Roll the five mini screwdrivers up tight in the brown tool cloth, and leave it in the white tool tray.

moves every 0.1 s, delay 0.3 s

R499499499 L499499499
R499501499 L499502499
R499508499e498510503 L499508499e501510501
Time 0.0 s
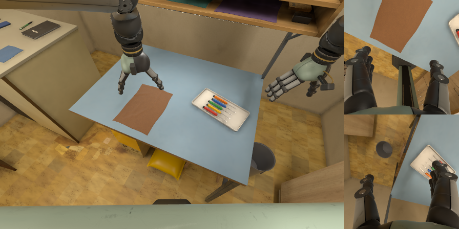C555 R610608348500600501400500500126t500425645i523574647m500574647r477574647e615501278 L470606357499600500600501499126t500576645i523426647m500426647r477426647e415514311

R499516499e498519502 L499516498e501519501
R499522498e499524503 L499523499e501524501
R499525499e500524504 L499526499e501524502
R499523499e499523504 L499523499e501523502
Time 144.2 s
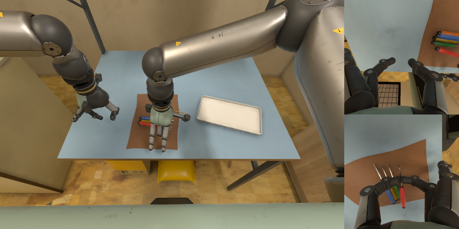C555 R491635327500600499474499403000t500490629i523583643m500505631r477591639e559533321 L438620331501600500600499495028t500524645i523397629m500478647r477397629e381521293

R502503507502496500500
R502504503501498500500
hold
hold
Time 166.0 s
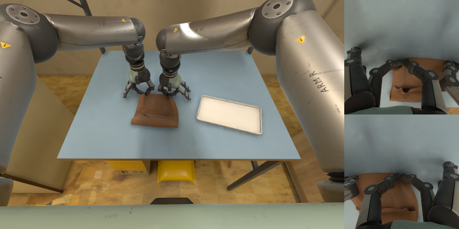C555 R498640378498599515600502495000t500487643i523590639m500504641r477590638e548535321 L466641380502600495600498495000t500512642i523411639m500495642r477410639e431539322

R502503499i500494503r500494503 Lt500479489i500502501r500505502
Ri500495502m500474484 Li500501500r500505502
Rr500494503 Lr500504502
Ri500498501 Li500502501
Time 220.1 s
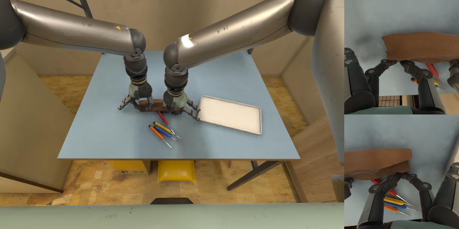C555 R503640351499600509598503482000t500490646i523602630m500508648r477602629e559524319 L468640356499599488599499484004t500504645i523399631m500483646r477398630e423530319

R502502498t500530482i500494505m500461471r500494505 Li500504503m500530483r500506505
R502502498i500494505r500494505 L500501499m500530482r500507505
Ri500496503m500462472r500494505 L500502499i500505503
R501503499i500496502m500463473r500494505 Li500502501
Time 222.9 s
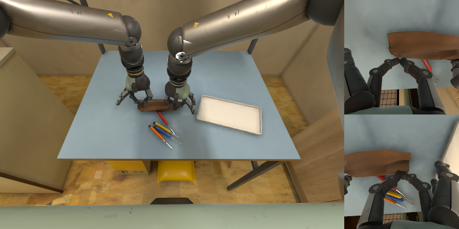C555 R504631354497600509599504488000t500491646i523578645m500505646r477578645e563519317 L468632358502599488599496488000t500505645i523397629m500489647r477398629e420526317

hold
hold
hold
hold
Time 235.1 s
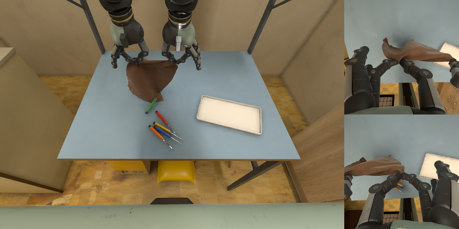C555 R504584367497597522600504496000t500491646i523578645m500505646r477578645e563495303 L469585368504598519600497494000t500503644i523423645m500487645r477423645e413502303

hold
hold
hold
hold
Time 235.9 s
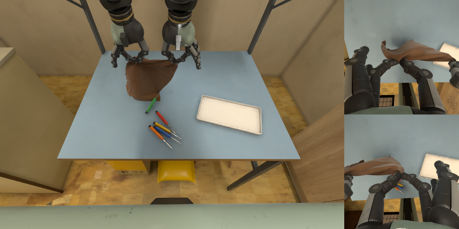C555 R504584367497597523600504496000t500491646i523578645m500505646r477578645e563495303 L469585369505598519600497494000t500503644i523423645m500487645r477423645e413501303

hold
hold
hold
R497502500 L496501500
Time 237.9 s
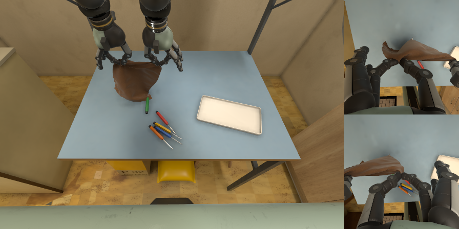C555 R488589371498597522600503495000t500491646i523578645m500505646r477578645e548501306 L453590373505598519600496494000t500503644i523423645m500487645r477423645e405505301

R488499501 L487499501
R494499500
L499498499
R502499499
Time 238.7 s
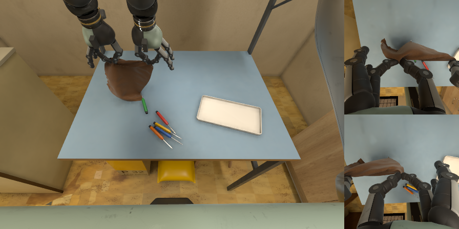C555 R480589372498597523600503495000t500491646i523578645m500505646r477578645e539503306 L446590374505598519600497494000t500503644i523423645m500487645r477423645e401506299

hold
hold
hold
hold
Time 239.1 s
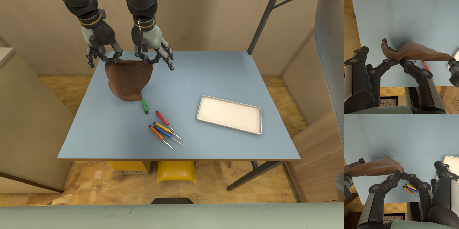C555 R480589372498597523600503495000t500491646i523578645m500505646r477578645e539503306 L446590374505598519600496494000t500503644i523423645m500487645r477423645e401506299

hold
hold
B501507500
B502520500
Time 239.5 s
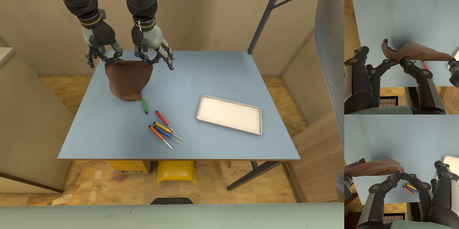C555 R480589372498597523600503495000t500491646i523578645m500505646r477578645e539503306 L446590374505598519600497494000t500503644i523423645m500487645r477423645e401506299

L498500499 B504535499
B505544499
B506546500
B505541500
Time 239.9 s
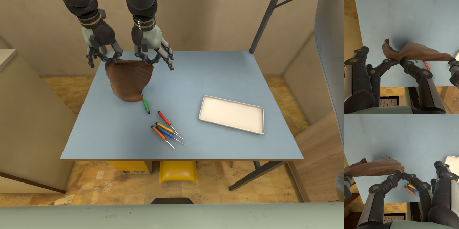C555 R480589373497597523600504495000t500491646i523578645m500505646r477578645e537503307 L445589374504598519600497494000t500503644i523423645m500487645r477423645e398506299

B503527500
B501511500
hold
hold
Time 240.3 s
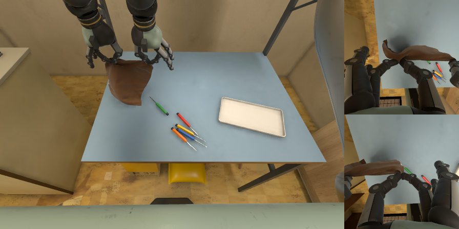C555 R481589372498597522600503495000t500491646i523578645m500505646r477578645e543503306 L446590374505598519600496494000t500503644i523423645m500487645r477423645e405506299

hold
hold
hold
hold
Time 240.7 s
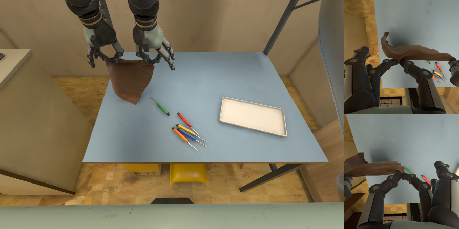C555 R481589373497597523600504495000t500491646i523578645m500505646r477578645e539503307 L446589374504598519600497494000t500503644i523423645m500487645r477423645e400505300

hold
hold
hold
hold
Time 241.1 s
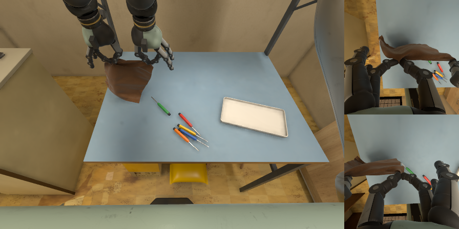C555 R481589372498597523600503495000t500491646i523578645m500505646r477578645e540503306 L446590374505598519600496494000t500503644i523423645m500487645r477423645e401506299

hold
hold
hold
hold
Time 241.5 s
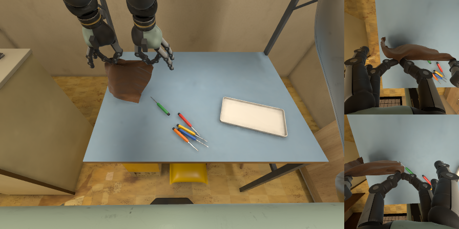C555 R480589372498597523600503495000t500491646i523578645m500505646r477578645e539503306 L446590374504598519600497494000t500503644i523423645m500487645r477423645e401506299

hold
hold
hold
hold
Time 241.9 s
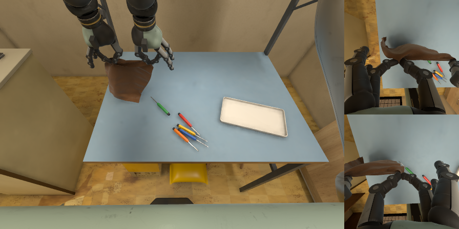C555 R480589372498597523600503495000t500491646i523578645m500505646r477578645e539503306 L446590374505598519600497494000t500503644i523423645m500487645r477423645e401506299

hold
hold
hold
hold
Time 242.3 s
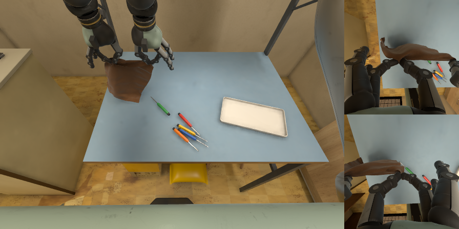C555 R480589372498597523600503495000t500491646i523578645m500505646r477578645e539503306 L446590374505598519600497494000t500503644i523423645m500487645r477423645e401506299

hold
hold
R498492499502500501500 L498496499501500501500
R494485499503499502500 L495494500502499502500
R493481499503499503500 L494492499503499503500
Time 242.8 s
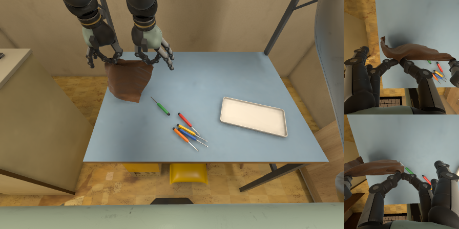C555 R480589372498597523600503495000t500491646i523578645m500505646r477578645e539503306 L446590374505598519600497494000t500503644i523423645m500487645r477423645e401506299

R493482500503499503500 L494492499503500503500
R493483500504499503500 L494493500502500503500
R493483500504499502500 L493494501502499503500
R493483500503499502500 L494493501503499503500
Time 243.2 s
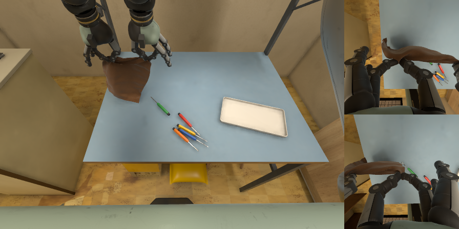C555 R478585373496597525600505496000t500491646i523578645m500505646r477578645e540501305 L444588375503598521600499495000t500503644i523423645m500487645r477423645e400505298

R492483500503499503500 L494492500503499503500
R493482499504499503500 L493492499502499503500
R494483499503499503500 L494494499502499502500
R497489499 L497496499
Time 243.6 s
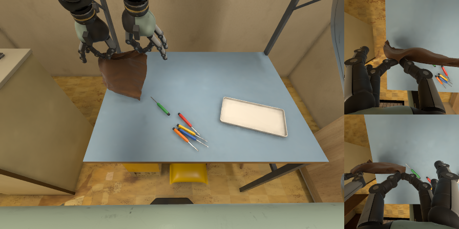C555 R474577373492595531600509498000t500491646i523578645m500505646r477578645e540498303 L440585375498597525600503496000t500503644i523423645m500487645r477423645e400503297

L500498499500500501500
R501499499501500500500
hold
R501499499
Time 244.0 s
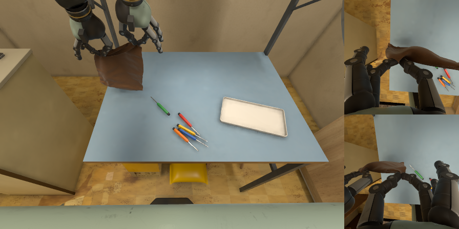C555 R471571374488593534599513500000t500491646i523578645m500505646r477578645e540496302 L438583376495596528600506497000t500503644i523423645m500487645r477423645e399502295

hold
hold
hold
L501498499
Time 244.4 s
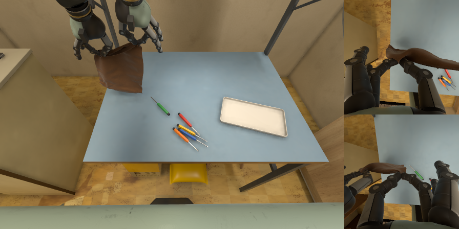C555 R471571374488593535599513500000t500491646i523578645m500505646r477578645e540496301 L438583376494596527600507497000t500503644i523423645m500487645r477423645e400502296

hold
hold
hold
hold
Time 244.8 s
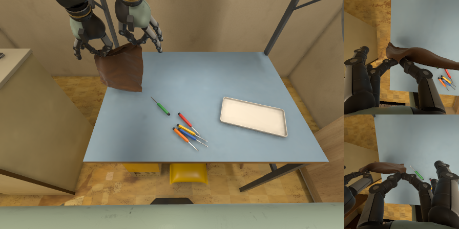C555 R471571374488593535599513500000t500491646i523578645m500505646r477578645e540496301 L438583376494596527600507497000t500503644i523423645m500487645r477423645e400502296

hold
hold
hold
hold
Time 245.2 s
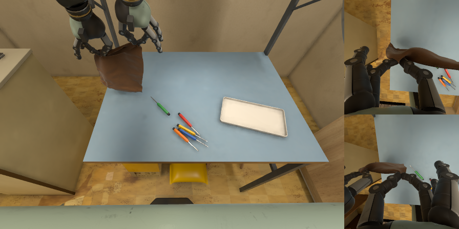C555 R471571374488593535599513500000t500491646i523578645m500505646r477578645e540496301 L438583376494596527600507497000t500503644i523423645m500487645r477423645e400502296

hold
hold
hold
hold
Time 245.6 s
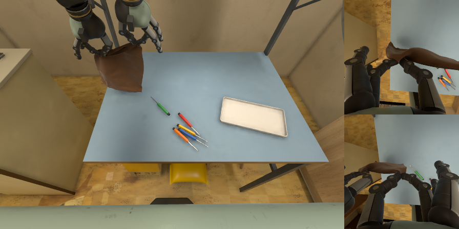C555 R471571374488593535599513500000t500491646i523578645m500505646r477578645e540496301 L438583376494596527600507497000t500503644i523423645m500487645r477423645e400502296

hold
hold
hold
hold
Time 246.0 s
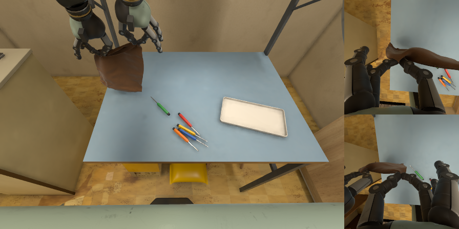C555 R471571374488593535599513500000t500491646i523578645m500505646r477578645e540496301 L438583376494596527600507497000t500503644i523423645m500487645r477423645e400502296

R498501503501500499500 L500504502501501498500
R494502507502501499500 L499509505502501496500
R492504508502501499500 L497512507502501495500
R493505505502500499500 L498512506502502495500
R497507498 L499511504502502496500
R501508491500500500500 L500511500501501496500e489514502
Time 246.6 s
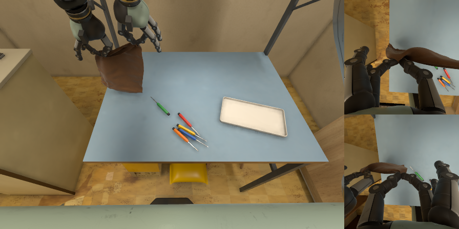C555 R470571376489593536599512499000t500491646i523578645m500505646r477578645e537497301 L437585377497596529600504496000t500503644i523423645m500487645r477423645e397503296

R502509487498500500500 L501511495e489517503
R501509484498500500500 L500511491
R500509482497500500500 L500511487498500500500
R500509481497500500500 L500511483496500500500
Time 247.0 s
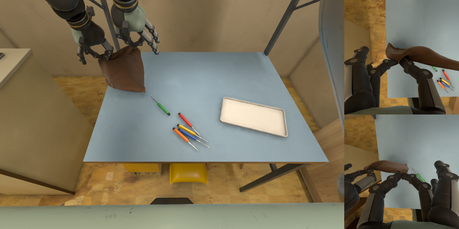C555 R468575376490592537599511500000t500491646i523578645m500505646r477578645e535499302 L437591379505595530600497494000t500503644i523423645m500487645r477423645e393509296

R501511481497500500500 L501513482496500500500
R501514480496500501500 L501515482496500500500
R500515480496500501500 L500516483496500501500
R501514482496500500500 L500515484496500501500
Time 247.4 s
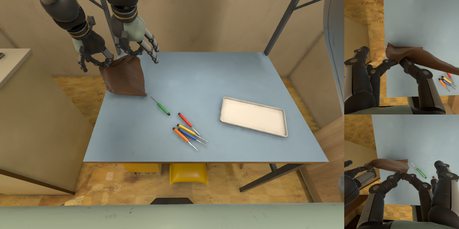C555 R467579369490594533599511499000t500491646i523578645m500505646r477578645e538499303 L436596374505596528600496494000t500503644i523423645m500487645r477423645e389512295

R501508488 L500509489
hold
hold
hold
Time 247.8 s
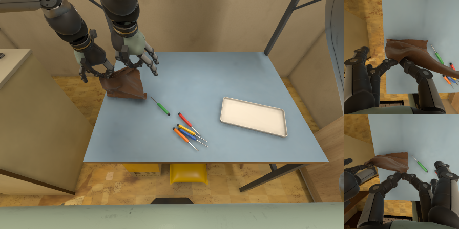C555 R467586361489595528599512498000t500491646i523578645m500505646r477578645e540500304 L436603367504597522600497494000t500503644i523423645m500487645r477423645e387515295

hold
hold
hold
L501499499
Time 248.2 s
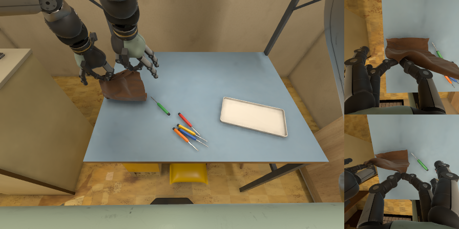C555 R467586360489596528599511498000t500491646i523578645m500505646r477578645e540500305 L436604366504598521600497494000t500503644i523423645m500487645r477423645e387515295

hold
hold
hold
hold
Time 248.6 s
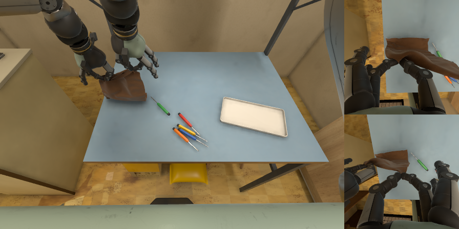C555 R467586360489596527599511498000t500491646i523578645m500505646r477578645e540500305 L436604366504598521600497494000t500503644i523423645m500487645r477423645e387515295

R501509488499500500500 L501506492498500500500
R500518477498500500500 L500513485497500500500
R500522473497500500500 L500516482496500500500
R500522474497500499500 L500515482496500500500
R500522474497500499500 L500515482496500500500
R500522474497501499500 L500515482496500500500
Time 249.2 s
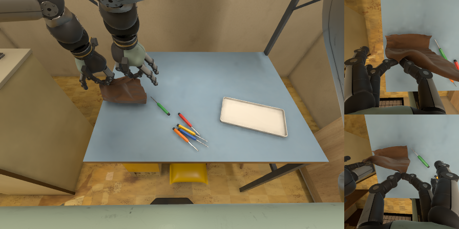C555 R466592354490596525599511498000t500491646i523578645m500505646r477578645e541501305 L435608362505598518600496494000t500503644i523423645m500487645r477423645e386517295

R501521475497501500500 L501515483496500501500
R502521476497500500500 L502514483496500501500
R502521476 L502514483496501500500
R502521476498500499500 L502513483496500500500e500504502
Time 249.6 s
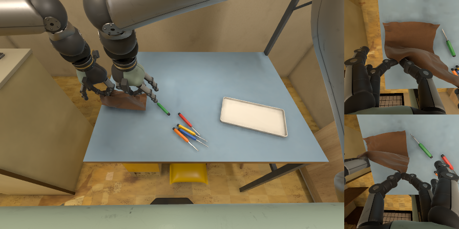C555 R466602343491597521599510497000t500491646i523578645m500505646r477578645e541505308 L435615355504599512600496495000t500503644i523423645m500487645r477423645e384520295

R501521476497500499500 L502513483495500500500e502503503
R502520477497500499500 L502512483495500500500
R503518478497500499500 L502512483495500500500
R502515481e495506502 L502510484496500500500
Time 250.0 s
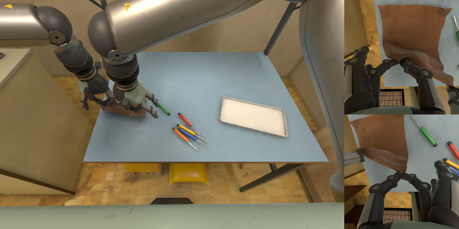C555 R466611333492598518600509496000t500491646i523578645m500505646r477578645e540509310 L436621348504600506600496495000t500503644i523423645m500487645r477423645e383522295

R502515480498500500500e495506502 L502508484495500501500
R502515480497500499500 L502507484495500501500
R503514481497500499500 L502506485495500500500
R502512483 L502505486495500500500
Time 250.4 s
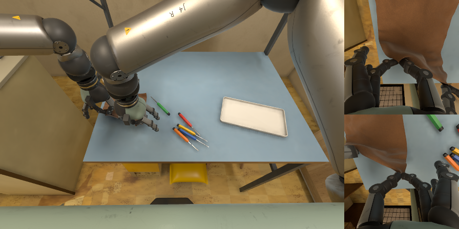C555 R467619324493599514600508496000t500491646i523578645m500505646r477578645e538512311 L436626341504600499600496495000t500503644i523423645m500487645r477423645e383524296

R501510484499500499500 L502503487496500500500
R501508485499500499500 L501502488497500500500
R501507486499500499500 L501501489497500500500
R502507486 L501501490
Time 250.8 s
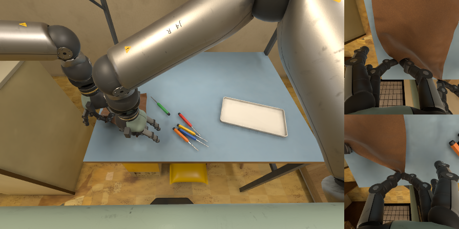C555 R467626316494599511600507496000t500491646i523578645m500505646r477578645e536516313 L436629335503600491600496495000t500503644i523423645m500487645r477423645e384525297

R502504491499500500500 L501500493499500501500
hold
hold
hold
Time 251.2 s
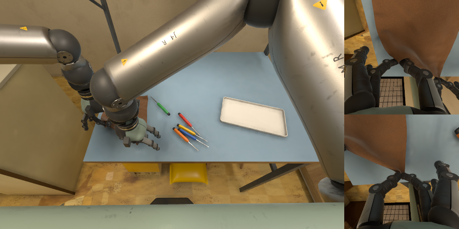C555 R467629311495599509600505496000t500491646i523578645m500505646r477578645e534518313 L436630330503599488600496495000t500503644i523423645m500487645r477423645e383526297

hold
hold
hold
hold
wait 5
